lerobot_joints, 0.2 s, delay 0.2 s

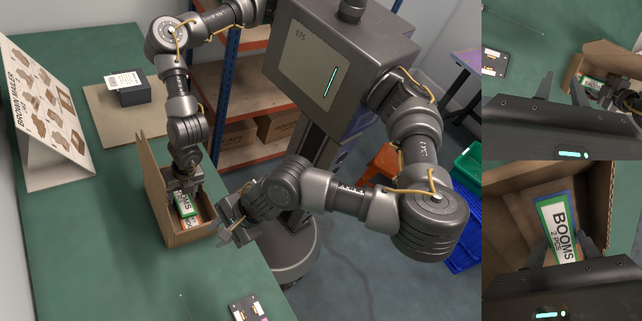R joints 89 -2 -117 82 -64 3 96, 507 -18 37, 0 0 -100, -98 20 0, 59. L joints 104 40 -112 114 -53 -7 -17, 548 198 180, 29 -28 -92, -3 -96 28, 34. Torso joints 777. Camera 859 498 973, -48 -44 -76, -79 59 16
{"right_j1.pos": 89.5, "right_j2.pos": -1.8, "right_j3.pos": -116.7, "right_j4.pos": 82.1, "right_j5.pos": -63.7, "right_j6.pos": 2.9, "right_j7.pos": 96.1, "right_grip.pos": 54, "left_j1.pos": 104.0, "left_j2.pos": 39.9, "left_j3.pos": -112.1, "left_j4.pos": 113.8, "left_j5.pos": -53.2, "left_j6.pos": -6.7, "left_j7.pos": -17.1, "left_grip.pos": 31, "t1.pos": 776.9}

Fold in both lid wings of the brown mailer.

{"right_j1.pos": 97.6, "right_j2.pos": 9.4, "right_j3.pos": -110.8, "right_j4.pos": 99.5, "right_j5.pos": -64.2, "right_j6.pos": 2.0, "right_j7.pos": 91.6, "right_grip.pos": 51, "left_j1.pos": 104.0, "left_j2.pos": 39.6, "left_j3.pos": -112.1, "left_j4.pos": 113.7, "left_j5.pos": -53.3, "left_j6.pos": -6.7, "left_j7.pos": -16.9, "left_grip.pos": 31, "t1.pos": 776.9}
